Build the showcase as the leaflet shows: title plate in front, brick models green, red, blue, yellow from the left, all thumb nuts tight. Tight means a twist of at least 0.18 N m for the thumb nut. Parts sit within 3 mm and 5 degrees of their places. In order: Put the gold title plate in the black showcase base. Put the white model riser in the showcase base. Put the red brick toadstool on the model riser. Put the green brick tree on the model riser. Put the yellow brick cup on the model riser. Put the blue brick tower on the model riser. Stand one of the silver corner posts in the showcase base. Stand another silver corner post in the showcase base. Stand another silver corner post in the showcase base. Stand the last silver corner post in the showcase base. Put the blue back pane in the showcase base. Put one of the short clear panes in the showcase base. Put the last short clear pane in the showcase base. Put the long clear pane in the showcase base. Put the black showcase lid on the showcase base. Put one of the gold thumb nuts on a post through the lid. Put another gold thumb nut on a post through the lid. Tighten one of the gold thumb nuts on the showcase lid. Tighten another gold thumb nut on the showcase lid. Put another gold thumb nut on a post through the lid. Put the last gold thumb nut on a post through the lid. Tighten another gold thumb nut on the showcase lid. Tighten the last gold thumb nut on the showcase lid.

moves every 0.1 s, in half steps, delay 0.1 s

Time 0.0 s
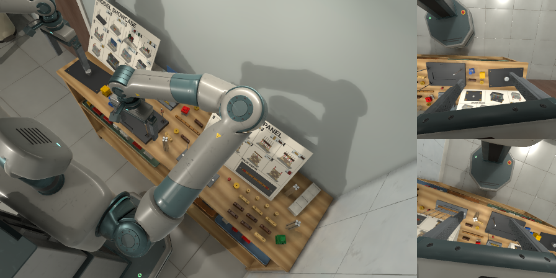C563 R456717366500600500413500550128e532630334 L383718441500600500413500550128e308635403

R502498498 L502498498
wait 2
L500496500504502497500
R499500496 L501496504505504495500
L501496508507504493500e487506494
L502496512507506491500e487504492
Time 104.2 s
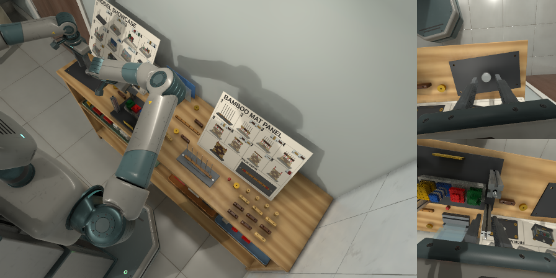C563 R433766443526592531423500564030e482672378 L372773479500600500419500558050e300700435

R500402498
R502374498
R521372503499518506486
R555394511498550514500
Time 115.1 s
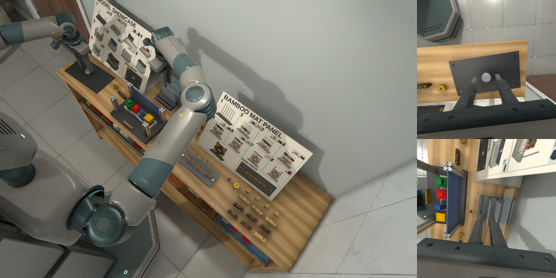C563 R474752445500600499564501577017e507674367 L372773479500600500419500558050e299700435

hold
hold
R500524498
R500546500502500500500
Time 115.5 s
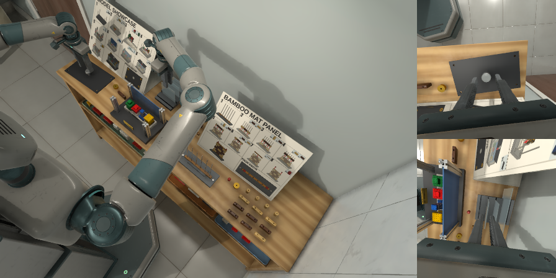C563 R475754445500600499564500577017e507675367 L372773479500600500419500558050e299700435

R500556498
R502542498
R501524496
hold
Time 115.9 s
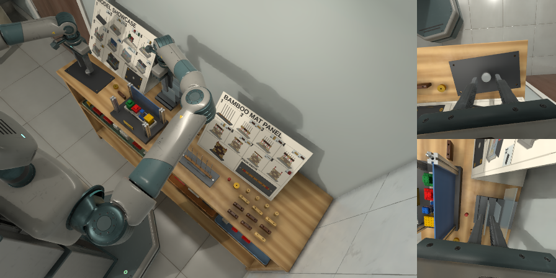C563 R475762446500600500564500577017e508680368 L372773479500600500419500558050e299700435

hold
R500498498
R500498498500500500483
hold
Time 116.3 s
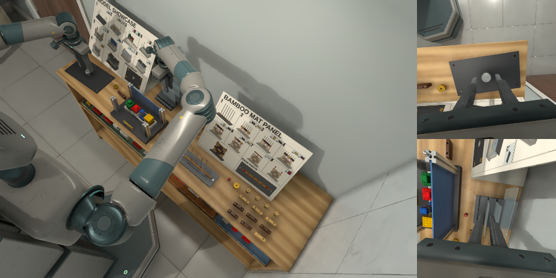C563 R475763446500600500564500577014e508680368 L372773479500600500419500558050e299700435

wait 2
R502496498
R502480498
R500462498e492478501
R500442498
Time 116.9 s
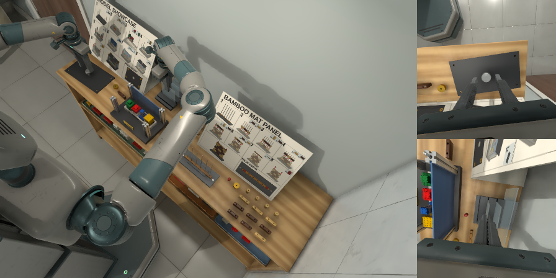C563 R475763446500600500564500577001e508680368 L372773479500600500419500558050e299700435

R499434496
R501450496
hold
hold
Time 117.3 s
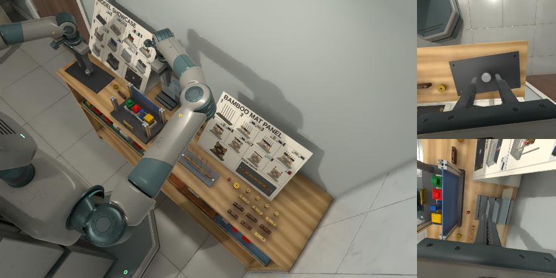C563 R475753446501600500564499577001e507674367 L372773479500600500419500558050e299700435

hold
hold
R497466492500488500500
R495434483500474500500
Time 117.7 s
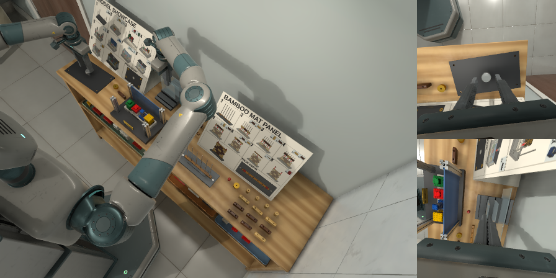C563 R475752446500600500564500577001e507674367 L372773479500600500419500558050e299700435

R489408457500446500500
R482406428500422500500
R476414405500404500500
R474424391498398500500
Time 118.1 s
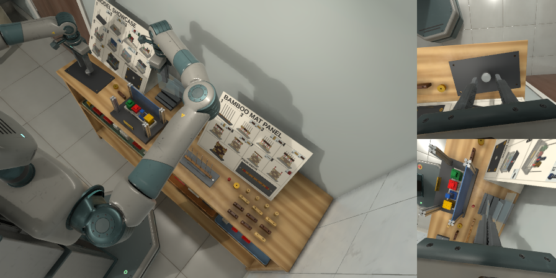C563 R473740440501600501541499591001e511666363 L372773479500600500419500558050e299700435

R471432385496396501500e544464448
R470434383496396501500
R468438382496396501500
R470446381496398501500
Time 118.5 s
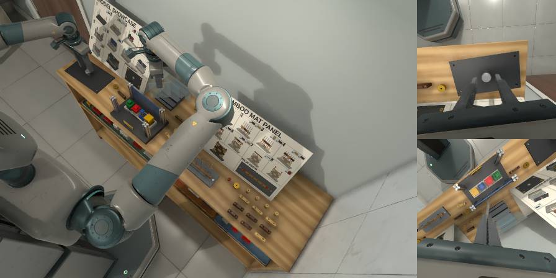C563 R468727421501600501481499598001e520659352 L372773479500600500419500558050e299700435

R472478395496408501500
R480510414498422500500
R487536445498450500500e521526490
R493542473498474500500
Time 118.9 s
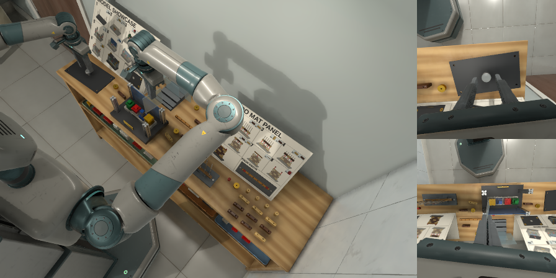C563 R464722403501600501431500573001e526658345 L372772479500600500419500558050e299700435

R498530488
R499514494
hold
hold
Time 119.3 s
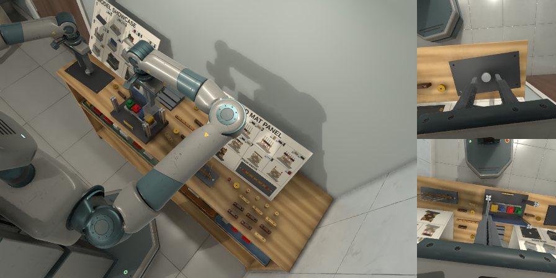C563 R463728400500600500423500564001e528661345 L372773479500600500419500558050e299700435

hold
R502512498
R502522500
R502526500
R502518498
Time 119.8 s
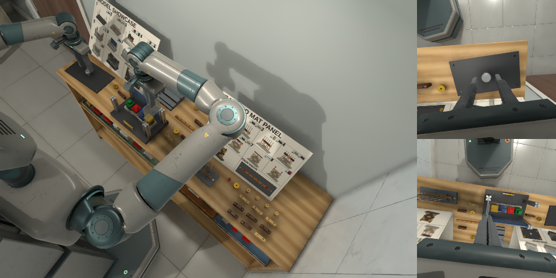C563 R463729400500600500423500564001e528662345 L372773479500600500419500558050e299700435

R499514496
R499512496
hold
hold
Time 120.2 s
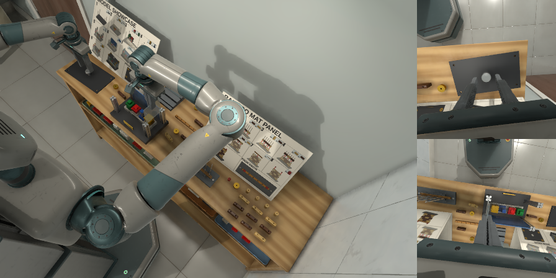C563 R463733400500600500424500564001e528664346 L372773479500600500419500558050e299700435

R502500498
hold
hold
R500528498
R500560498
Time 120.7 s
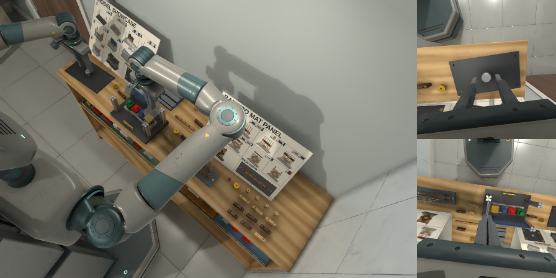C563 R463733400500600500423500564001e528665346 L372773479500600500419500558050e299700435

R499584496e506548511
R502588498e506546509
R502582498e504546510
R501574496
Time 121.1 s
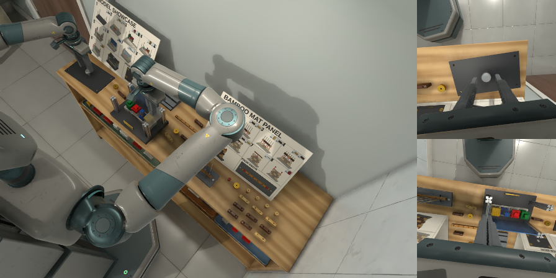C563 R463746400500600500424500564001e529671348 L372773479500600500419500558050e299700435

R499558496
R499544496
R500524498
hold
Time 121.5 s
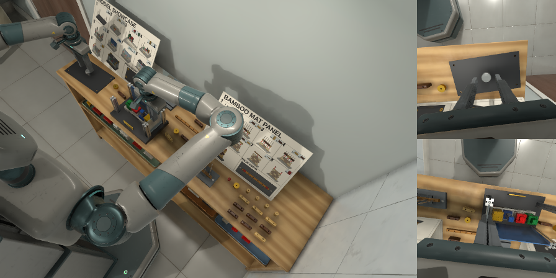C563 R463757400500600500424500564001e529678349 L372773479500600500419500558050e299700435

hold
hold
R502502498502500500515
R502502498502500500512
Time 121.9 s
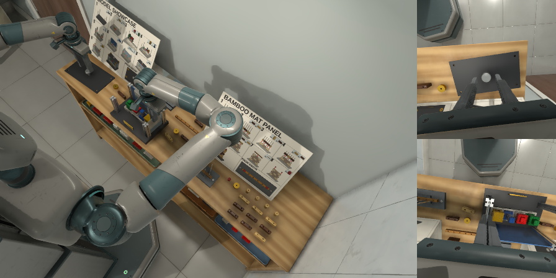C563 R463758400500600500424500564001e529679349 L372773479500600500419500558050e299700435

hold
hold
R500492498500502500500
R500466500500506500500
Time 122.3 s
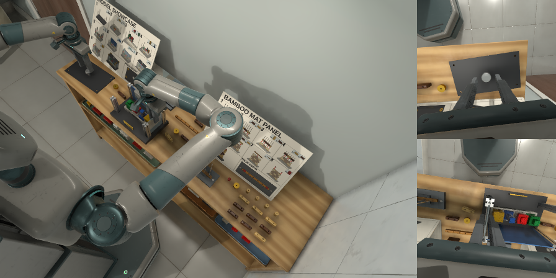C563 R463759400501600500424500564013e530679349 L372773479500600500419500558050e299700435

R503438508500516500503
R514424534500542500500
R525432567500572500500
R534460594500592502500e468478528
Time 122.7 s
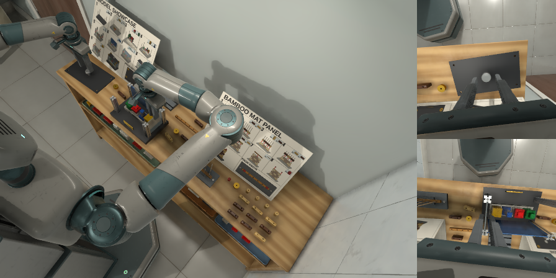C563 R464751402501600500430500572016e529674349 L372773479500600500419500558050e299700435

R539486609500598502500e460492539
R542506615502600500500
R542514617502600500500
R542516617502600500500
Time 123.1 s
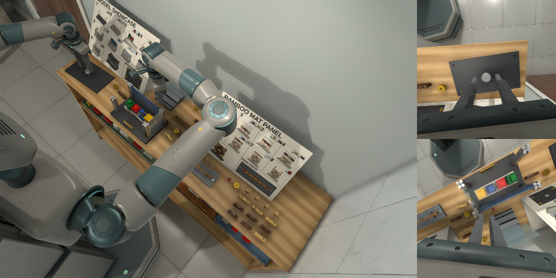C563 R470746421500600499480501598016e523672354 L372773479500600500419500558050e299700435

R542516617502600500500
R539518609502594498500
R534520596504582497500
R526524569504560497500
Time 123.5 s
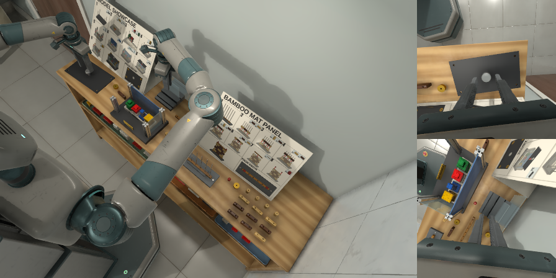C563 R477749441499600498539502592016e512675364 L372773479500600500419500558050e299700435

R517524544504540497500
R510518521
hold
R502500500502502500500
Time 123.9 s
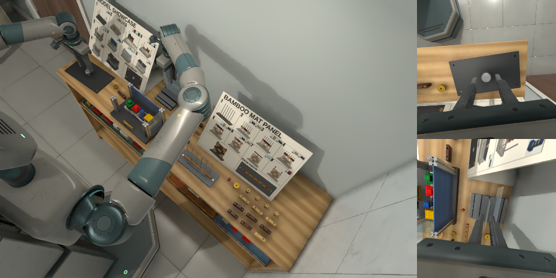C563 R480753451500600499564501577016e505679370 L372773479500600500419500558050e299700435

hold
hold
R500524498
R500546498
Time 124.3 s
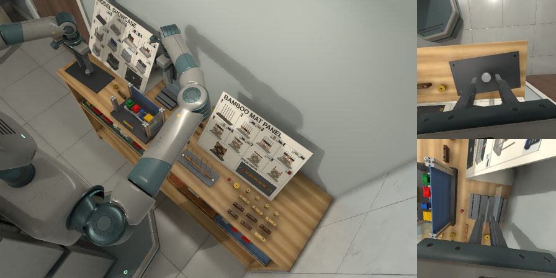C563 R480754451500600500564500576016e505679370 L372773479500600500419500558050e299700435

R499556496
R500544498
R500524498502500500500
R499510496
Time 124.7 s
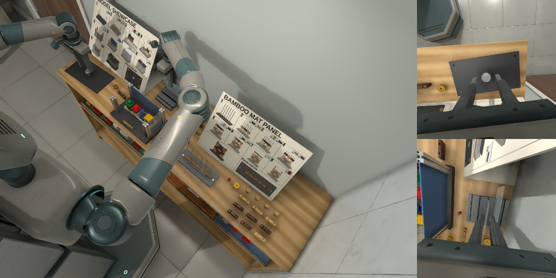C563 R480762451500600499564500577016e505684370 L372773479500600500419500558050e299700435

hold
hold
hold
R502498498500500500483
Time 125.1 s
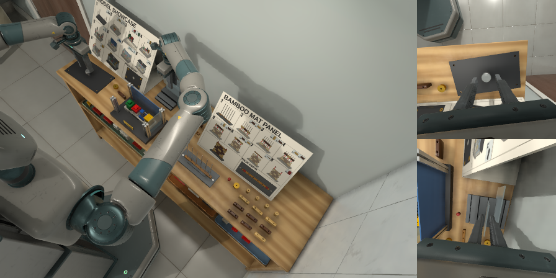C563 R480763451500600500564500576016e505685370 L372773479500600500419500558050e299700435

hold
hold
hold
R500494498
R500480498
